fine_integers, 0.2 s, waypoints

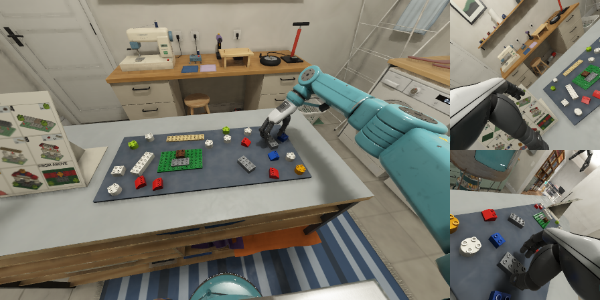R 592 -254 917, 0 0 -100, -22 97 0, 46, tips 15 16 124, 24 77 125, 6 77 125. L 384 407 1234, 0 0 -100, -100 0 0, 96, tips 15 12 123, 21 -106 124, 4 -106 125. Base. Head -7 47. Camera 165 -9 1317, 68 -8 -73, -12 -99 0
59161,-25414,91734,-3541,31174,62,4599,1487,1617,12408,2414,7713,12521,611,7718,12512,38360,40650,123352,22214,-22214,1,9600,1515,1196,12310,2119,-10565,12424,408,-10618,12530,0,0,0,-1198,8217

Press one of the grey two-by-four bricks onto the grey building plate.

59059,-25369,89334,-3541,31167,62,2987,1545,2588,12358,2363,7159,12522,610,7196,12460,38358,40680,123389,22215,-22215,0,9600,1515,1196,12310,2119,-10565,12424,408,-10618,12530,30,73,-8,-1173,8219
